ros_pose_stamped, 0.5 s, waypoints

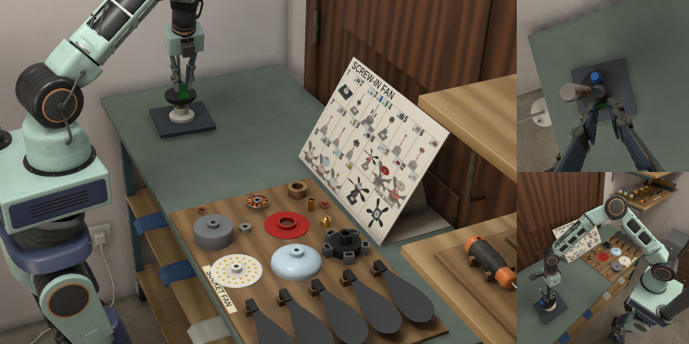R 483 380 142, 4 26 -97, 99 -16 0, 21. Base. Camera -299 -1432 1122, 41 73 -54, 87 -49 -1
pose: {position: {x: 0.4827, y: 0.3800, z: 0.1419}, orientation: {x: -0.756, y: -0.641, z: -0.098, w: 0.087}}
gripper: {position: 0.0208}
base: {forward: 0.0000, left: 0.0000, turn_left: 0.000}

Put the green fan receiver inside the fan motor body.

pose: {position: {x: 0.4813, y: 0.3797, z: 0.1410}, orientation: {x: -0.756, y: -0.641, z: -0.100, w: 0.086}}
gripper: {position: 0.0000}
base: {forward: -0.0002, left: 0.0001, turn_left: 0.000}
